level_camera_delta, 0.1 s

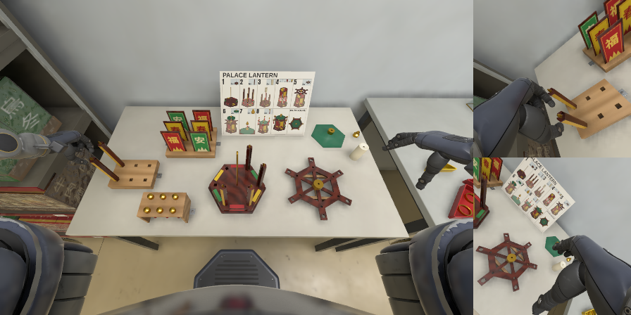R 431 416 244, -1 100 0, -26 -1 97, 96, tips 15 -12 123, 21 106 124, 4 106 125, -13 107 122, -28 104 102. L -508 532 349, 0 100 0, -2 0 -100, 20, tips 15 -23 124, 16 -71 126, 7 -43 74, -10 -41 66, -22 -39 59. Base. Head 0 57. Camera 753, 0 84 54, 100 0 0

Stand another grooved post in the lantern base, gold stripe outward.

R500500500t500500500 L500524501500500501500t500500500i500500500m500500500r500500500l500500500 E501499
